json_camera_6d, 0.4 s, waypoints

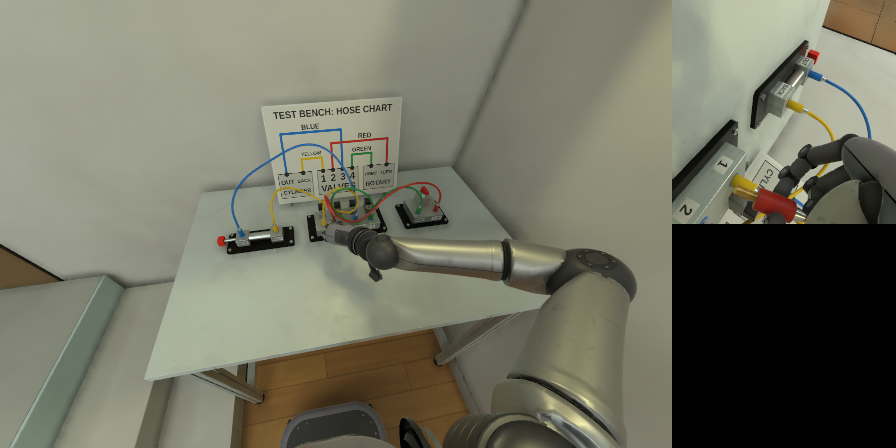R 6 13 648, 5 -29 96, -100 -5 3, 3, tips 13 27 90, 18 47 92, 5 38 53, -8 36 47. Base. Camera 581, 0 -67 -74
{"arm": {"position": [0.006, 0.013, 0.648], "rotation": [-0.036, 0.956, 0.292, -0.998, -0.048, 0.035], "gripper": 0.003, "thumb": [0.013, 0.027, 0.090], "index": [0.018, 0.047, 0.092], "middle": [0.005, 0.038, 0.053], "ring": [-0.008, 0.036, 0.047]}, "base": [0.000, 0.000, 0.000]}

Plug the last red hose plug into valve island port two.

{"arm": {"position": [0.008, 0.009, 0.663], "rotation": [-0.032, 0.954, 0.297, -0.998, -0.044, 0.034], "gripper": 0.000, "thumb": [0.015, 0.038, 0.085], "index": [0.018, 0.037, 0.085], "middle": [0.005, 0.038, 0.052], "ring": [-0.008, 0.036, 0.048]}, "base": [0.000, 0.000, 0.000]}
